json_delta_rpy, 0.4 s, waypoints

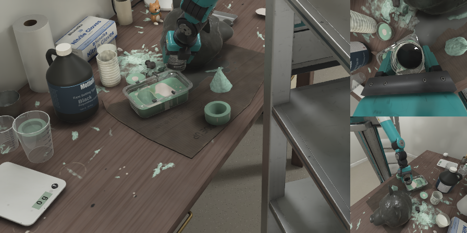R 684 304 141, 49 17 -86, -3 -98 -22, 61. Camera -781 603 1098, 77 -14 -62, -24 -97 -8

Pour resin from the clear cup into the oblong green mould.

{"arm": {"position": {"x": -19.2, "y": 51.6, "z": 6.3}, "rotation": {"roll": 8.5, "pitch": 9.2, "yaw": -10.1}, "grip": 0.62}}
